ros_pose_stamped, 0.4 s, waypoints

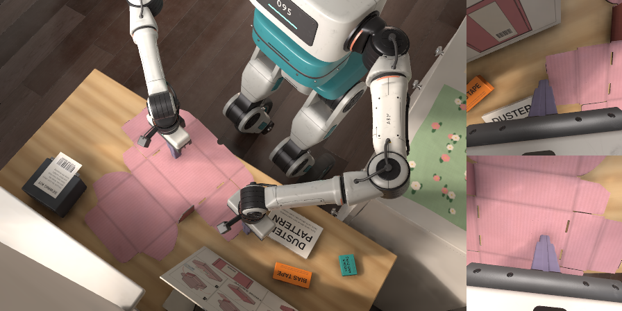R 502 -31 15, 0 9 -100, 1 -100 -9, 0. L 503 278 13, 0 0 -100, 1 -100 0, 0. Base. Camera 786 477 1338, -28 -27 -92, -73 68 2
right_pose: {position: {x: 0.5024, y: -0.0309, z: 0.0148}, orientation: {x: -0.999, y: -0.003, z: -0.002, w: 0.043}}
right_gripper: {position: 0.0000}
left_pose: {position: {x: 0.5028, y: 0.2776, z: 0.0125}, orientation: {x: -1.000, y: -0.003, z: -0.001, w: 0.001}}
left_gripper: {position: 0.0000}
base: {forward: 0.0000, left: 0.0000, turn_left: 0.000}

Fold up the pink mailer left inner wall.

right_pose: {position: {x: 0.5020, y: -0.0301, z: 0.0011}, orientation: {x: -0.999, y: -0.004, z: 0.001, w: 0.045}}
left_pose: {position: {x: 0.5041, y: 0.2723, z: 0.0171}, orientation: {x: -1.000, y: -0.002, z: 0.000, w: 0.001}}
base: {forward: -0.0001, left: -0.0001, turn_left: 0.000}
